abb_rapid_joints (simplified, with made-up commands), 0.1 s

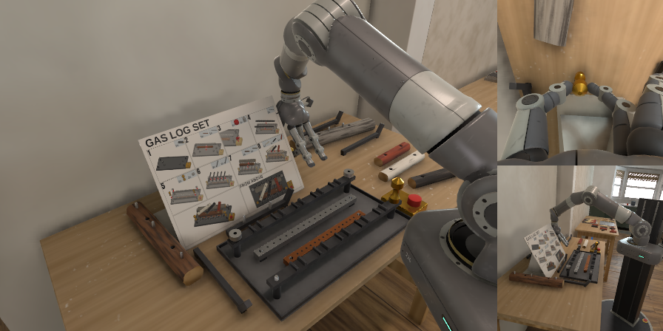R joints 50 59 -37 73 17 70 123, 274 -641 67, 0 0 -100, -58 81 0, 25, tips 0 -25 176, 30 120 161, 0 23 178, -30 124 158. Torso joints 755. Base. Camera 425 351 644, -1 -84 -54, -100 5 -6
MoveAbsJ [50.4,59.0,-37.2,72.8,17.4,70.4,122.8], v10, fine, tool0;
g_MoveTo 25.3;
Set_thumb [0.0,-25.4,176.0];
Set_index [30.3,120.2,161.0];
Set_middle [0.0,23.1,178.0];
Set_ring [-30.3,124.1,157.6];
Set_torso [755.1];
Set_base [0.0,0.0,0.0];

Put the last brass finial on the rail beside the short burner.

MoveAbsJ [50.7,59.0,-37.1,72.6,17.3,70.8,122.4], v20, fine, tool0;
g_MoveTo 9.1;
Set_thumb [0.0,-11.8,171.2];
Set_index [30.3,114.2,166.1];
Set_middle [0.0,2.6,170.3];
Set_ring [-30.3,115.2,164.9];
